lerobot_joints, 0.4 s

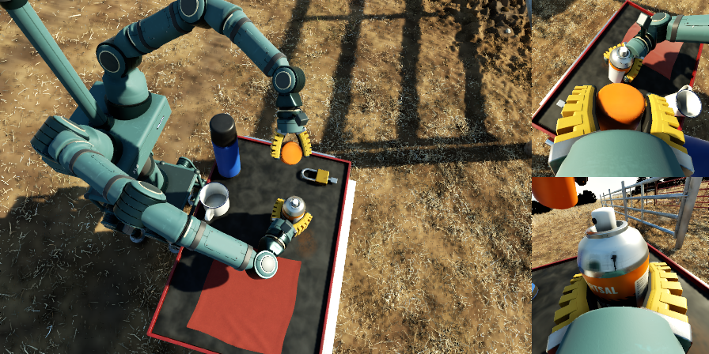R joints 19 68 7 48 58 75 63, 752 -170 80, 26 95 -15, 96 -26 0, 61. L joints -1 51 27 65 -3 46 -55, 706 -62 207, 24 -67 -70, -93 -36 3, 59. Torso joints 150. Camera 738 -527 936, -10 46 -88, 97 25 2
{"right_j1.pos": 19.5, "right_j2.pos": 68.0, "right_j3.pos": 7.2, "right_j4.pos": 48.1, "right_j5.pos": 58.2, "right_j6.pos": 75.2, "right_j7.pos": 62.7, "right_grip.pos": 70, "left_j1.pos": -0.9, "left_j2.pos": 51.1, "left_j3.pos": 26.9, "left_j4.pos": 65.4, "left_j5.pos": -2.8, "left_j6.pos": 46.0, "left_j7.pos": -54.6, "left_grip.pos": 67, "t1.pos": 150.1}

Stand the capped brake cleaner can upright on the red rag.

{"right_j1.pos": 19.5, "right_j2.pos": 68.0, "right_j3.pos": 7.2, "right_j4.pos": 48.1, "right_j5.pos": 58.1, "right_j6.pos": 75.2, "right_j7.pos": 62.6, "right_grip.pos": 59, "left_j1.pos": 6.1, "left_j2.pos": 59.7, "left_j3.pos": 43.6, "left_j4.pos": 63.9, "left_j5.pos": 5.9, "left_j6.pos": 34.0, "left_j7.pos": -69.5, "left_grip.pos": 61, "t1.pos": 150.1}
